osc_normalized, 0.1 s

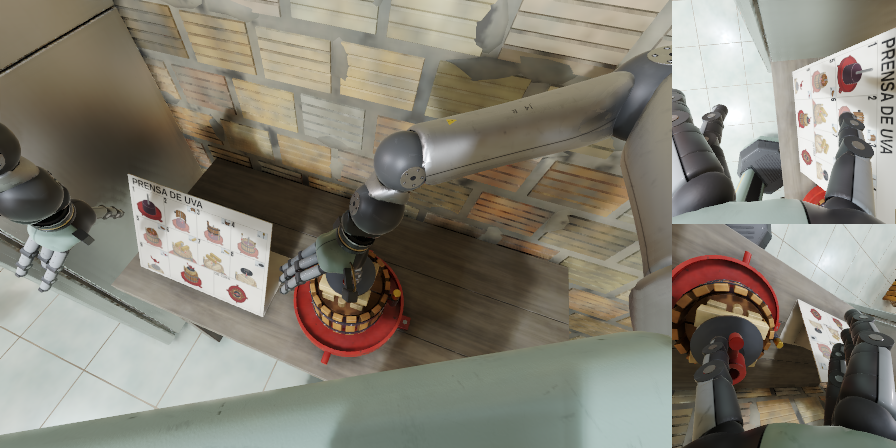R 369 -18 296, -1 38 -93, -1 93 38, 126, tips 0 -78 144, 23 74 146, 0 74 147, -23 70 150. L 504 438 332, 26 33 -91, 77 -64 0, 126, tips 0 76 145, 23 -102 129, 0 -74 146, -23 -101 130. Base. Camera 124 -10 869, 54 -8 -84, -15 -99 0

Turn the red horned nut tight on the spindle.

[0.073, 0.083, -0.002, 0.000, 0.000, 0.000, -1.00, 0.000, 0.000, 0.000, 0.000, 0.000, 0.000, 0.000, 0.000, 0.000, 0.000, 0.000, 0.000, 0.000, 0.003, -0.001, 0.000, 0.000, 0.000, -1.00, 0.000, 0.000, 0.000, 0.000, 0.000, 0.000, 0.000, 0.000, 0.000, 0.000, 0.000, 0.000, 0.000, 0.000, 0.000]
